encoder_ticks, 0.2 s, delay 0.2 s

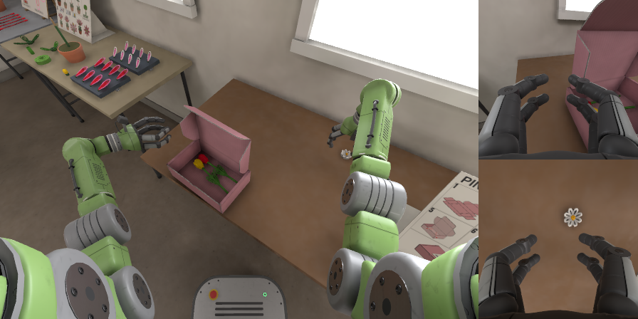R joints 21 17 63 25 41 -121 139, 599 -398 859, 11 -5 -99, -48 -88 -1, 65, tips 18 -41 147, 18 40 146, -18 40 147, -18 -40 146. L joints 34 6 58 25 113 -109 34, 625 270 921, 56 -81 -21, -82 -57 0, 30, tips 19 23 146, 18 -23 146, -18 -23 146, -18 23 147. Torso joints 639. Base. Head 0 55. Camera 106 0 1475, 57 0 -82, 0 -100 0
2288,2237,2766,2327,2513,677,3629,65,18,-41,147,18,40,146,-18,40,147,-18,-40,146,2437,2113,2709,2335,3333,812,2435,30,19,23,146,18,-23,146,-18,-23,146,-18,23,147,639,0,0,2048,2047,2674

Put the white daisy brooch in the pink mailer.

2331,2406,2616,2253,2474,748,3616,66,18,-41,147,18,41,146,-18,41,147,-18,-41,146,2439,2112,2710,2335,3335,809,2436,30,19,23,146,18,-23,146,-18,-23,146,-18,23,147,639,0,0,2048,2047,2674
